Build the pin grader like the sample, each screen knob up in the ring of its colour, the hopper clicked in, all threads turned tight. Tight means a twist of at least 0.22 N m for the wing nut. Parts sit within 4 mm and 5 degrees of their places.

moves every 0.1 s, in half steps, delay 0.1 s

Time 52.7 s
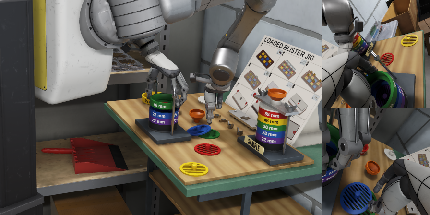C520 R552648651500600500501500600009t516532634i516569635m507547580r489544572e570527579 L514633648500600500409500541088t510500634i525395637m506395635r489397631e409597683

Lt498476500
Lt498475500m500510500
Rt500498500i500501500 L500496498t497475500
L500480498t497475500
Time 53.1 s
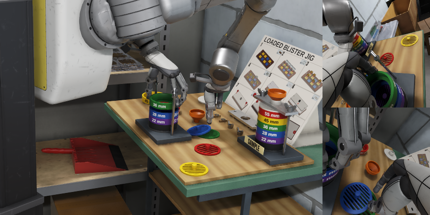C520 R552648651500600500501500600010t515532634i516569635m507547580r489544572e570527579 L514633648500600500409500541088t510500634i525396637m506396635r489398631e408597683

L500462498t497476500
L498442498t497475500
L499426496t497475500
R491492496499498496500 L500410498t497475500i500506501
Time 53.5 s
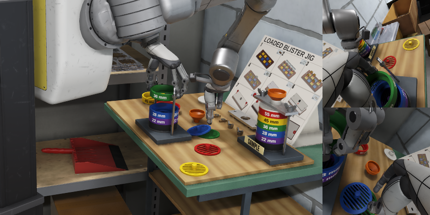C520 R552648651500600500501500600012t515530634i516570635m507547580r489544572e570527579 L514624648500600500409500541088t510500634i525396637m506396635r489398631e410594685

R480486496497496491500 L498402502t497475500
R474482499498492487500e473478528 L488410520t497475500
R471482501497488483500e466472532 L478430543t497475500
R467482500496486479500e461474536 L467470567t497475500
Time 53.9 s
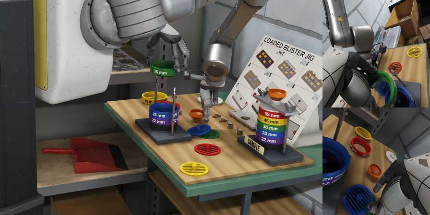C520 R548645651509600499495502600012t515530634i516570635m507547580r489544572e566522583 L512603652500600500409500541088t510500634i525396637m506396635r489398631e410579691

R464486499496486477500 L460508584t497475500
R466492498496486479500 L457526590t497475500
R472500499495488483500 L458532588t497475500
R482510497498494489500 L460540584t497475500
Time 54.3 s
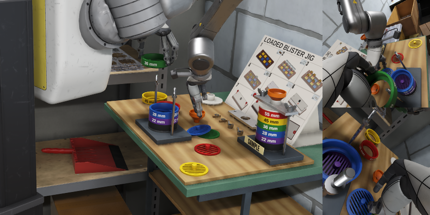C520 R541643651524597497486507599012t515530634i516570635m507547580r489544572e559519589 L503608672500600499409501541088t510500634i525396637m506396635r489398631e396575692

R492516497499496494500 L464548577t497475500
L470562562t497475500
R501502496 L477574549t497475500
L485572528t497475500
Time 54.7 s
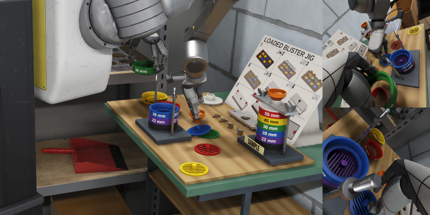C520 R540645651527596497484508598012t515530634i516570635m507547580r489544572e558521591 L496621687500600499409501541088t510500634i525396637m506396635r489398631e388578689

L492564511t497475500
L498548502t497475500
L500530498t497475500
L501514496t497475500
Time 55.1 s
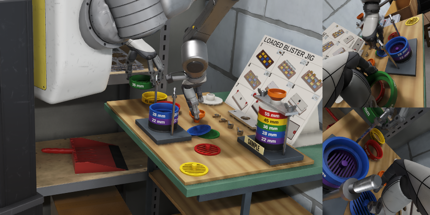C520 R540645651527596497484508598012t515530634i516570635m507547580r489544572e558521591 L495633689500600500409500541088t510500634i525396637m506396635r489398631e387583687

Lt496475500
Lt496475500
Lt496475500
R501502496 Lt496475500
R505512497 Lt496475500m500510500
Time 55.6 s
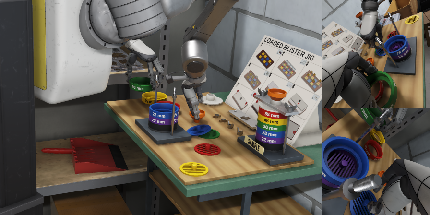C520 R540645651527596497484508598012t515530634i516570635m507547580r489544572e558521591 L495633689500600500409500541088t510500634i525396637m506396635r489398631e387584687

R509522496 Lt496475500
R509528494 Lt496475500
R509530494 Lt496475500i499505501
R507528495 Lt496475500
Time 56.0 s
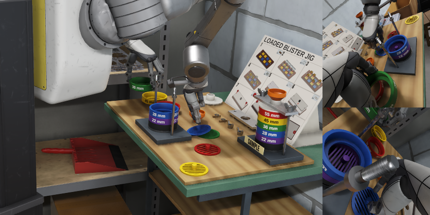C520 R542650651527596497484508598012t515530634i516570635m507547580r489544572e559525591 L495633689500600500409500541088t510500634i525396637m507396635r489398631e387584687

R507520497 Lt496475500
R503510496 L498498498t496475500
Lt496475500
Lt496475500
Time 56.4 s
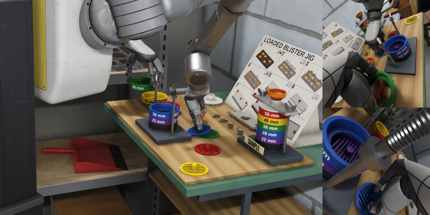C520 R543655651527596497484508598012t515530634i516570635m507547580r489544572e560530591 L495633689500600500409500541088t510500634i525396637m506396635r489398631e387584687

Lt496475500
Rt501502500 Lt496475500
Rt501505500i500496500 Lt496475500
Rt501505500 Lt496475500
Rt501505500 Lt496475500
Rt501504500i501496500 Lt496475500m500511500
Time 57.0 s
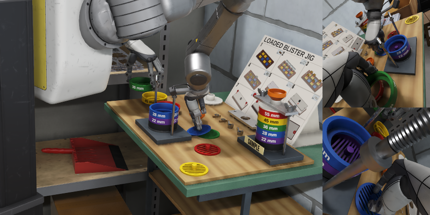C520 R543655651527596497484508598005t516535634i517567635m507547580r489544572e560530591 L495633689500600500409500541088t510500634i525395637m506396635r489398631e387584687

Rt501504500i501496500 Lt496476500
Rt500504500i500496500 Lt496475500
Rt500503499i500498499 Lt496475500
Rt501509497i501492497m500500498r500500498 Lt496475500
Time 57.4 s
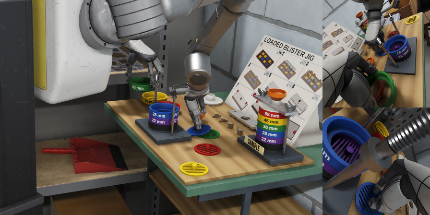C520 R543655651527596497484508598002t516538635i517565636m507547580r489544572e560530591 L495633689500600500409500541088t510500634i525395637m507396635r489398631e387584687

Rt501515494i502486494m500500496r500500497 Lt496475500
R501496496t501516494i502484494r500500497 Lt496475500
R501480496502502500500t501516495i503484495m500500497r500500497 Lt496475500
R498460498t501515495m500500497r500500497 Lt496475500
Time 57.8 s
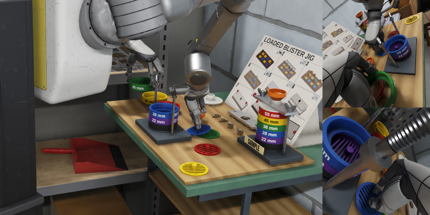C520 R543654651527596497484508598000t517539634i517563635m507547576r489544569e561528590 L495633689500600500409500541088t510500634i525395637m507396635r489398631e387584687

R496440497501506504500t501515495m500500497r500500497 Lt495475500
R495422495502512511500t501516494i502485494m500500497r500500497 Lt495475500
R485408495503516515500t501516494m500500497r500501497e491422482 Lt495475500
R472402495503518517500t501516494m500500497r500501497 Lt495475500
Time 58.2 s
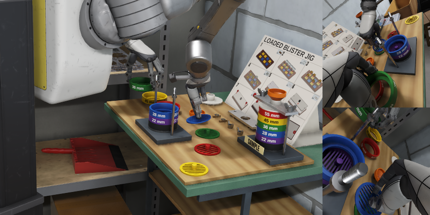C520 R542640651522598497490505599000t517539634i517563635m507547573r489544565e561515586 L495633689500600500409500541088t510500634i525395637m507396635r489398631e387583687

R448414493505520519500t501516494m500500497r500501497 Lt495475500
R426434493504522521500t501516495m500500497 Lt495475499
R412468492505520519500t501515495m500501498r500501498 Lt495475499
R410502492503518515500t501515495m500501498 Lt495475500
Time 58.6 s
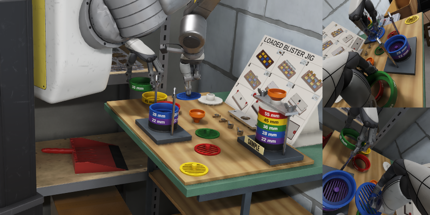C520 R529623650508600499505501600000t517539634i517563635m507547569r489545561e560507583 L495633689500600500409500541088t510500634i525395637m507396635r489398631e387583687

R432532492502512511500t501516494r499502499 Lt495476500
R460550495503508509500t501516494m500501499e499560526 Lt495476500
R481548494t501516494e501552518 Lt495476500i500505501
R495534495t501516495 Lt495475500
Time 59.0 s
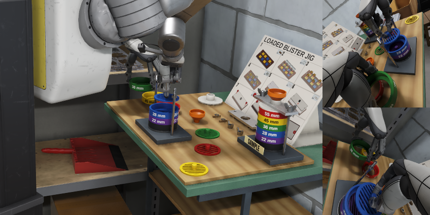C520 R516631650500600500514500599001t517539634i517563635m507549568r489547560e560518588 L495633689500600500409500541088t510500634i525395637m507396635r489398631e387584687

R499516496t501515495 Lt495475500
Rt501515495 Lt495475500
Rt501516494 Lt495476499
Rt501516494 Lt495476499
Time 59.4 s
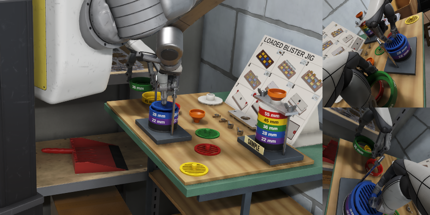C520 R515635650500600500514500599001t517539634i517563635m507549568r488547560e560521589 L495633689500600500409500541088t510500634i525395637m507396635r489398631e387584687

Rt501516494 Lt495476500
R502500498t501515495 Lt495475500
R502504498t501515495 Lt495475500
R502510498t501515495 Lt495475500
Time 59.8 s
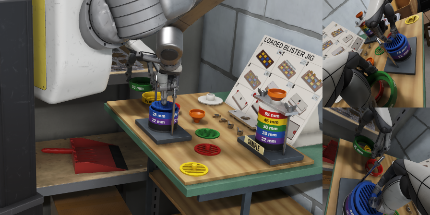C520 R516635650500600500514500599001t517539634i517563635m507549568r488547560e560521589 L495633689500600500409500541088t510500634i525395637m507396635r489398631e387584687

R500516498t501516495 Lt495476500
R498520498t501516495 Lt495476500
R499520496t501516494 Lt495475500
R501516496t501516494 Lt495475500
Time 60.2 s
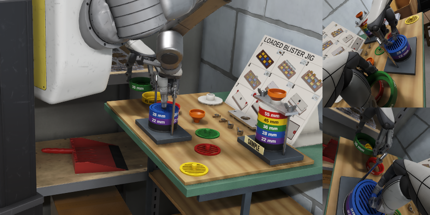C520 R516638650500600500514500599001t517539634i517563635m507549568r488547560e560524589 L495633689500600500409500541088t510500634i525395637m507396635r489398631e387584687

R501512496t501516494 Lt495475499
R499506496t501516495 Lt495475499
Rt501516495 Lt495475499
Rt501516495 Lt495475500
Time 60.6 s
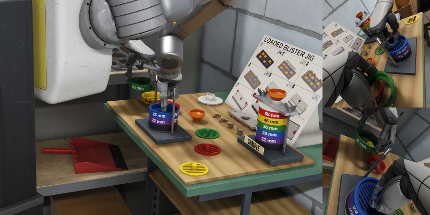C520 R516641650500600500514500599001t517539634i517563635m507549568r488547560e561527590 L495633689500600500409500541088t510500634i525395637m507396635r489398631e387584687

R500500498t501516494 Lt495476500m500511500
Rt501512496i502489496 Lt495476500
R500498498t500504499i501496499 Lt495475500i499504501
R500496498t500499500i500501500 Lt495475500
Lt495476500
R501494496i500501500 L503496496t495477499i500505501m500512500r500504501
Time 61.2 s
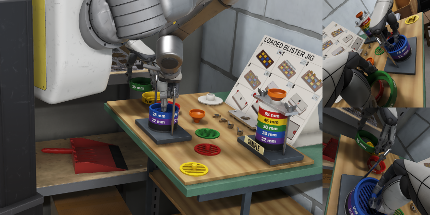C520 R516641650500600500514500599003t516537634i517564635m507549568r488547560e561527590 L495633689500600500409500541088t510499634i525395637m507395635r489397631e387584687

R501478496t500499500 L513486494t494477499i500506501
R502460498t499497500i499503500 L528476493t494477499m500513500
R514442501500498500500t499492500i499507500m500499503r500499503 L542464491t494477499r500503500
R533434506500496500500m500499505r501497507 L555452490t494477499
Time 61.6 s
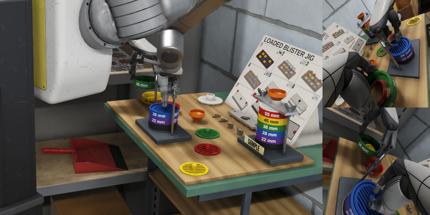C520 R517633650500600500513500599008t516534634i517568635m507549568r488547561e561519587 L501629688500600500409500541088t510499634i525396637m507395636r489398632e393583688

R565448514500494500500i499504500m499499508r501497507 L568442486t494477500
R590468518500494500500t500499500i500501500m499500505r500498507 L576438483t494477500
R601488504500494500500m500501504e509466475 L581434478t494476500
R599504479500492500500m500500502r500500503 L578432474t494476499
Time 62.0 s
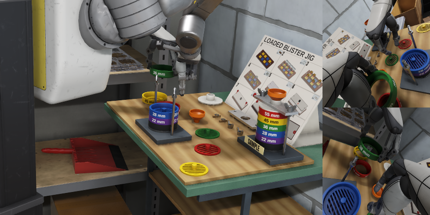C520 R532626654500600500509500600014t515529634i516572635m507548575r489544569e562511582 L514618686500600500409500541088t510499634i525396637m507395636r489398631e404580691

R583516446500492500500m500500502 L572432464t494476499
R562528428500494500500m500500502 L567436453t494476499
R544548461500494500500m500500502r500500501 L557440435t494477499
R531566510500494500500m500500502 L541446422t494477499
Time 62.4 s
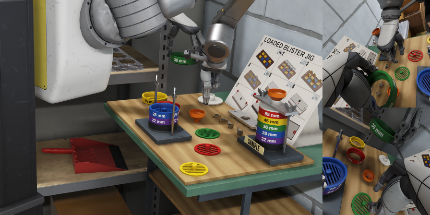C520 R549632643500600500503500600014t515530634i516572635m507548578r489544571e572513571 L531602675500600500409500541087t510499634i525396637m507395635r489398631e425574692

R516568537m500500502 L507458418t494477499
R503560539 L472470418t494477499r501504500
R498544524m500500502 L441480420t494477499
R497530508 L423492429t494476500r501503500
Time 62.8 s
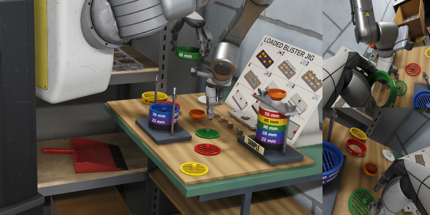C520 R552646651500600500501500600014t515530634i516572635m507547580r489544571e570524579 L528596658500600500409500541088t510499634i525396637m507395636r489398631e426573692

R498516500 L424516439t494476500i499504501
L434542451500502500500t494476500
L459572470t494477499
L484594489t494477499
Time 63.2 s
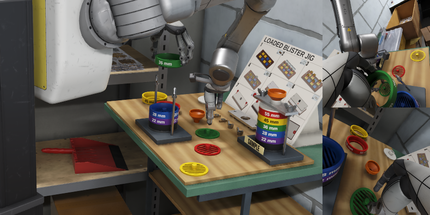C520 R552648651500600500502500600014t515530634i517572635m507547580r489544571e570527579 L514604648501600501409501542088t510499634i525395637m507395636r489398631e414581690

L496602497t493477499
L500596498t493477499
R499498496500498500500 L499582496t493477499
L499566496500500500500t493477499
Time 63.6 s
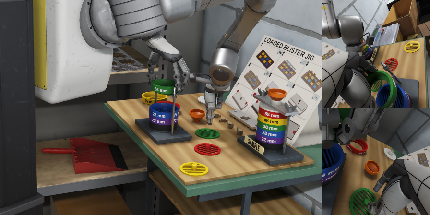C520 R552648651500600500501500600014t515530634i517572635m507547580r489544571e570527579 L514625648500600500409500542088t510499634i525395637m507395636r489398631e410592685

L498548498t493477499
R498498498 L498532498t493477499
L498516498t493477499
Lt493477499
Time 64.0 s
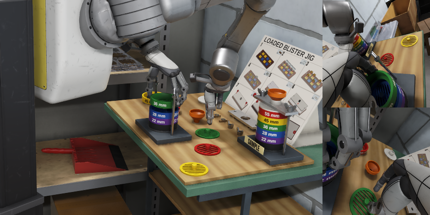C520 R552648651500600500501500600014t515530634i517572635m507547580r489544571e570527579 L514633648500600500409500542088t510499634i525395637m507395636r489398631e408596683

Lt493477500
Lt493477500
R498500498t500501500i500499500 Lt493477499
R498510498t500503499i500498499m500500499 L500500500t493476499
R499522496t501509498i501492498m500500498r500500498 L500502502502500498500t493476499
R498530498t500501500i499500500m499500500r500499500 L498508502t493477499
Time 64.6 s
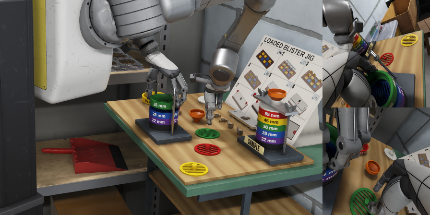C520 R552650651500600500501500600011t515531634i517571635m507547580r489544571e571529579 L514634648500600500409500542088t510499634i525395637m507395636r489398631e408597683

R500532498t500505499i500496499m500500499r500500499 L498512498t493477499
R501528496t500509498i501491498m500500497r500500497 L500510498t493477499
R499520496t500496501i500502501m500500501r500500501 L500508498t493477499
R498510498 Lt493477499
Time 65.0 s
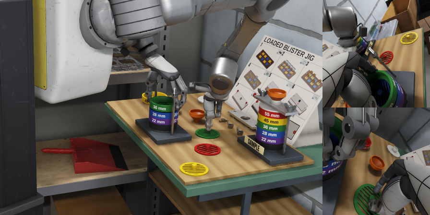C520 R552656651500600500501500600000t517539632i517564633m507547577r489544569e571535579 L514636648501600501409501542088t510499634i525395637m507395636r489398631e407598682

Rt499491502i499508502m500500502 Lt493477499
Rt499496501i499503501m500500501 Lt493477499
Rt500499500i499501500 Lt493477500
Rt501504500i500498500 Lt494482500i500503500m500510500r501502500
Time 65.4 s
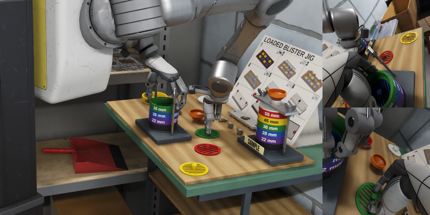C520 R552657651500600500501500600013t515530635i516571636m507547580r489543572e571536579 L514636648501600501409501542088t510499634i525395637m507395636r489398631e407598682

Rt501507500i500494500 Lt498494500i500501500m500503500r500501500
Rt501506500 Lt500500499i500499500m500499500r500499500
Rt501505500i501494500 Lt500501500
Rt501505500i501493500 Li500499500m500499500r500499500
Rt501505500i501494500 Lt500501500r500499500
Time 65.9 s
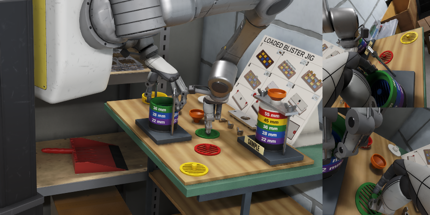C520 R552657651500600500501500600003t516537635i517565636m507547580r489543572e571536579 L514636648501600501409501542092t510501633i525393637m507393635r489397631e407598682

Rt500504498i500495498r500500499 Lt500502500m500497500r500497500
Rt501510496i502490495m500500497r500501497 Lt499507500i500499500m500495500r500492500
Rt502516494i503484493r500500497 Lt499508500i500497499r500492500
Rt502518494i503483494m500500496r500500497 Li499496499m499498500
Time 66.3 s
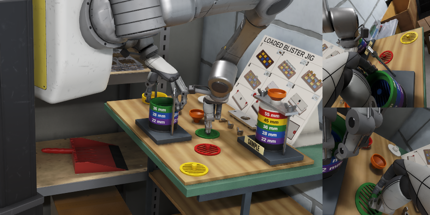C520 R552657651500600500501500600001t516538634i517563635m507547579r489544570e571536579 L514636648501600501409501542099t509506633i525393637m507389635r489391631e407598682

Rt501517494m500500497r500500497 Li499495499
Rt501517494m500500497r500500497 L498496498
Rt501517494m500500497r500500497 L498494498t500499500
Rt502517494m500500497r500501497
